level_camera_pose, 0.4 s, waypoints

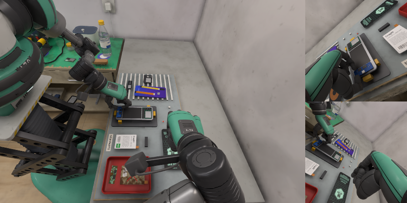R 73 356 192, -1 97 25, -2 -25 97, 0, tips 21 44 80, 18 48 125, 6 44 74, -10 40 66, -22 39 60. L -112 495 383, 2 100 0, -100 2 -6, 6, tips 18 -31 107, 18 -61 108, 7 -44 65, -10 -42 58, -22 -41 52. Base. Camera 538, 5 75 66, 100 -6 0
R518589298499597525498475597000t500500500i500500500m500500500r500500500l500500500 L472624346502600500400502494006t500500500i500500500m500500500r500500500l500500500 B500500500

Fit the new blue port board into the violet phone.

Rt501500500i499500500 L473626346502600500400502496000t500497498i500505498l500500501
